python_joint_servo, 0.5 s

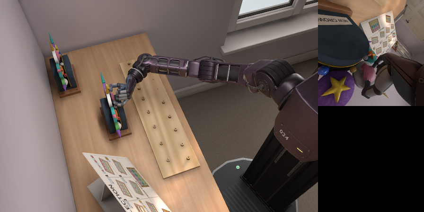R joints -2 48 34 56 -56 67 -8, 447 -565 197, 96 -28 -1, 27 95 -15, 25, tips 14 14 91, 14 66 92, 5 37 56, -8 35 50, -18 34 45. Torso joints 711. Base. Camera 693 114 1215, -31 -44 -84, -82 57 0
arm.servo_j([-0.028, 0.837, 0.592, 0.973, -0.972, 1.170, -0.138])
arm.gripper.move(0.025)
arm.move_thumb(0.014, 0.014, 0.091)
arm.move_index(0.014, 0.066, 0.092)
arm.move_middle(0.005, 0.037, 0.056)
arm.move_ring(-0.008, 0.035, 0.050)
arm.move_little(-0.018, 0.034, 0.045)
torso.move(0.711)
base.move(0.000, 0.000, 0.000)

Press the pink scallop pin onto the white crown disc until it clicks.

arm.servo_j([-0.002, 0.843, 0.575, 0.948, -0.975, 1.174, -0.144])
arm.gripper.move(0.010)
arm.move_thumb(0.013, 0.017, 0.090)
arm.move_index(0.014, 0.061, 0.090)
arm.move_ring(-0.008, 0.036, 0.049)
